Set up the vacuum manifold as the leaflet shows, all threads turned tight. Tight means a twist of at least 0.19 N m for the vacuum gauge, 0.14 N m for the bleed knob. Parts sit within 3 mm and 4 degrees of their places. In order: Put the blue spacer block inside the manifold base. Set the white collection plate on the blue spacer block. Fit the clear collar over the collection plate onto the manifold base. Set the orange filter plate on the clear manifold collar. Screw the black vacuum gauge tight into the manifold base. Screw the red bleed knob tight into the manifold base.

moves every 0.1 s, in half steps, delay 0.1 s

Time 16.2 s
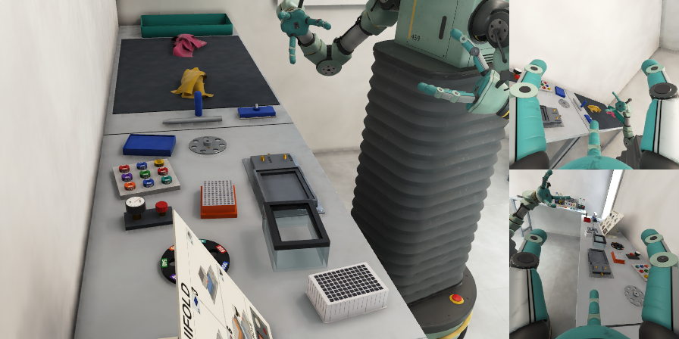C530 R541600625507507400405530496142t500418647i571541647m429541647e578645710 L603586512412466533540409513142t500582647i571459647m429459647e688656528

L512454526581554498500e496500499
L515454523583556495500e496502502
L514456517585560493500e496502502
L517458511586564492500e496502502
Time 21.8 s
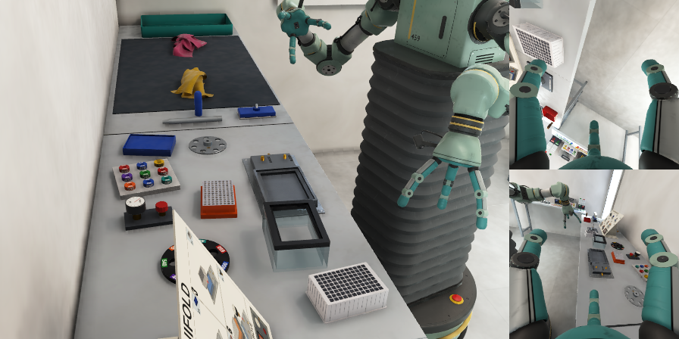C530 R541600625507507400405530496142t500418647i571541647m429541647e578645710 L598638457479591464537541583142t500582647i571459647m429459647e678605482

hold
B501501495
B502502487
B504504477
B506506468
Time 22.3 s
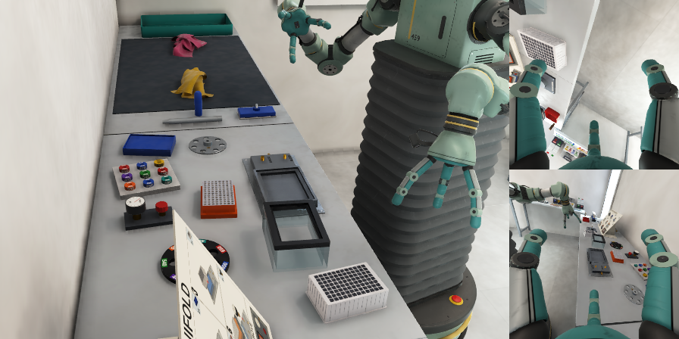C530 R541599627504507400405530498142t500418647i571541647m429541647e580645711 L594638457478591465539541582142t500582647i571459647m429459647e675605481

B508507459
B510508451
B511509444
B512511437
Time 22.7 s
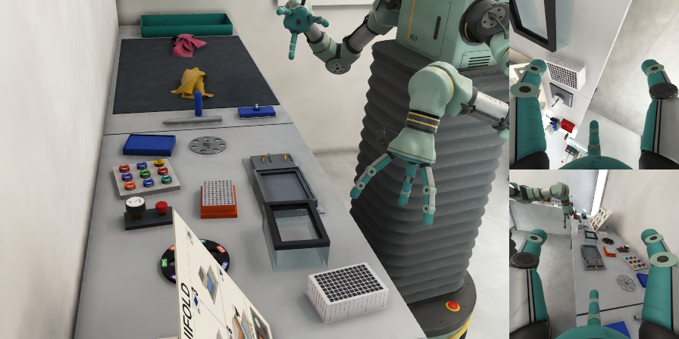C530 R540600636492507401405530510142t500418647i571541647m429541647e588645715 L573638461474591468549541577142t500582647i571459647m429459647e658605476

B513511430
B515512425
B516513421
B516514417
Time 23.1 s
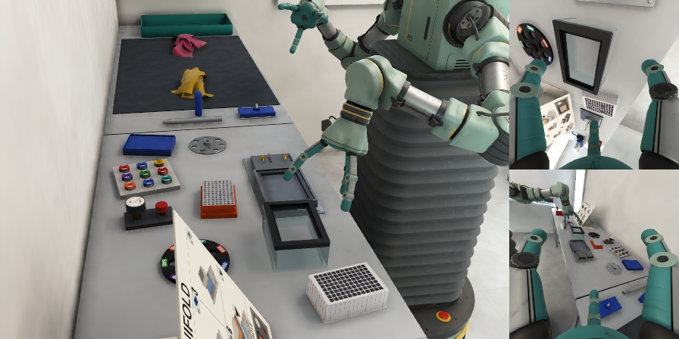C530 R543599652472507404409530529142t500418647i571541647m429541647e604645719 L539638474468591473563541566142t500582647i571459647m429459647e627605472

B516514414
B517514413
B517514413
B517513414
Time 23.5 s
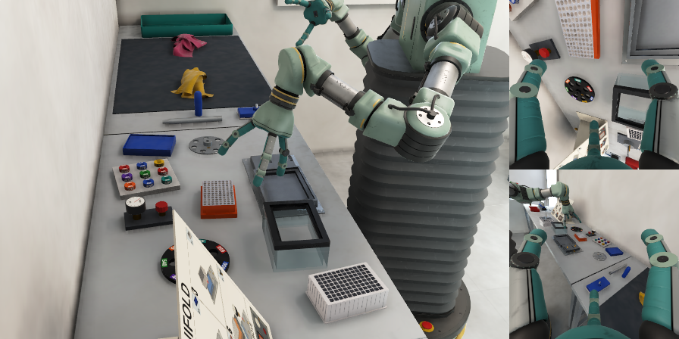C530 R549599669450507414419530550142t500418647i571541647m429541647e625645720 L503638498463591482577541548142t500582647i571459647m429459647e588605474

B517513415
B516513418
B515513421
B514512426
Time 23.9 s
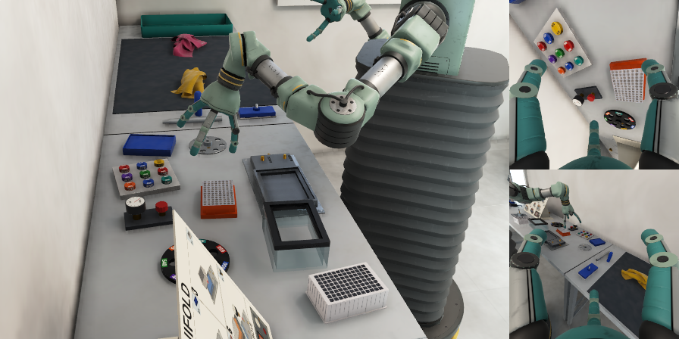C530 R559600685431507428433530568142t500418647i571541647m429541647e646645716 L473638530460591491587541528142t500582647i571459647m429459647e550605487

B514512431
B512511438
B511509445
B509507453
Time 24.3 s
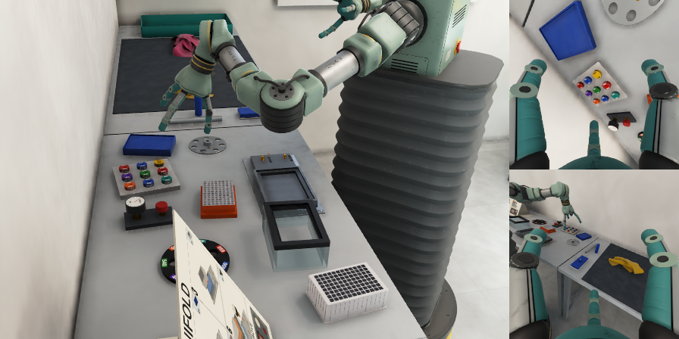C530 R570600696418507443447530579142t500418647i571541647m429541647e661645709 L456638559459591499590541511142t500582647i571459647m429459647e522605503

B507506461
B505505469
B504504478
B503503488
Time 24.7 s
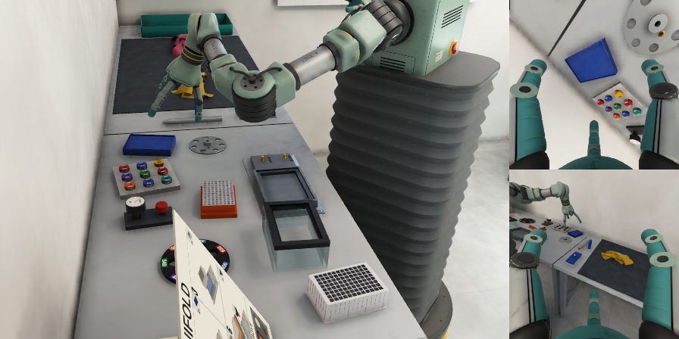C530 R577600701413507452456530584142t500418647i571541647m429541647e670645703 L449638577459591503591541502142t500582647i571459647m429459647e507605515

hold
hold
hold
hold
